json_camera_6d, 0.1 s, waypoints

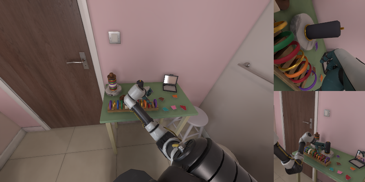R 90 56 772, 58 58 58, -9 -66 75, 56, tips 15 -2 125, 14 95 126, 6 43 74, -10 40 66, -21 39 60. Head -41 38. Camera 650, 4 -75 -66
{"arm": {"position": [0.090, 0.056, 0.772], "rotation": [-0.810, 0.483, 0.331, -0.087, -0.658, 0.748], "gripper": 0.056, "thumb": [0.015, -0.002, 0.125], "index": [0.014, 0.095, 0.126], "middle": [0.006, 0.043, 0.074], "ring": [-0.010, 0.040, 0.066], "little": [-0.021, 0.039, 0.060]}, "head": [-0.722, 0.662]}

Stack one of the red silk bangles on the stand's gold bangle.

{"arm": {"position": [0.089, 0.074, 0.790], "rotation": [-0.814, 0.481, 0.325, -0.087, -0.654, 0.752], "gripper": 0.050, "thumb": [0.015, 0.001, 0.125], "index": [0.015, 0.092, 0.126], "middle": [0.006, 0.043, 0.073], "ring": [-0.010, 0.041, 0.065], "little": [-0.021, 0.039, 0.060]}, "head": [-0.714, 0.659]}
